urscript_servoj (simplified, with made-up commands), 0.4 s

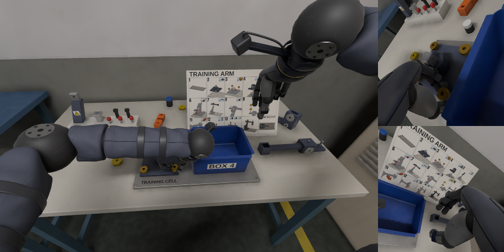R joints 132 65 -98 128 85 -101 83, 430 -281 292, 0 0 -100, 90 -43 0, 38, tips 15 20 124, 23 73 125, 6 73 125, -10 40 66, -21 39 59. L joints 89 -1 -100 93 63 -108 137, 478 -48 43, 0 0 -100, -72 -69 0, 20, tips 15 -29 124, 24 -63 125, 6 -64 125, -10 -40 59, -21 -40 54. Torso joints 563. Base. Head -13 40. Camera 133 -20 524, 74 -18 -64, -23 -97 0
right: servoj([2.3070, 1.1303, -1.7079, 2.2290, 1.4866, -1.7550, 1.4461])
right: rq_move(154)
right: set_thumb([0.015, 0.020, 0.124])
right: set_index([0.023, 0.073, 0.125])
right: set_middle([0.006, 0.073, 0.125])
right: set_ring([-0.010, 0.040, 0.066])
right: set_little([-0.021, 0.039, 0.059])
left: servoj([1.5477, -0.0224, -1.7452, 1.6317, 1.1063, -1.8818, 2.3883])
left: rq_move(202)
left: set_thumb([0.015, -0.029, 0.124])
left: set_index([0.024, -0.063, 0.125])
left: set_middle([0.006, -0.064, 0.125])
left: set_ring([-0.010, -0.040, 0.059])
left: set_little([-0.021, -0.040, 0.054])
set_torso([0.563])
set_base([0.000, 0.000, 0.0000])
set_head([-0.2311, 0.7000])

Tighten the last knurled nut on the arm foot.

right: servoj([2.3049, 1.1317, -1.7094, 2.2311, 1.4843, -1.7537, 1.4467])
right: rq_move(153)
right: set_index([0.023, 0.074, 0.125])
right: set_little([-0.022, 0.040, 0.059])
left: servoj([1.6125, 0.2021, -1.8172, 1.9130, 0.8830, -1.4411, 1.7931])
left: rq_move(242)
left: set_thumb([0.016, -0.046, 0.119])
left: set_index([0.023, -0.055, 0.123])
left: set_middle([0.006, -0.056, 0.122])
left: set_ring([-0.010, -0.042, 0.056])
left: set_little([-0.022, -0.042, 0.051])
set_torso([0.564])
set_base([0.000, 0.000, -0.0005])
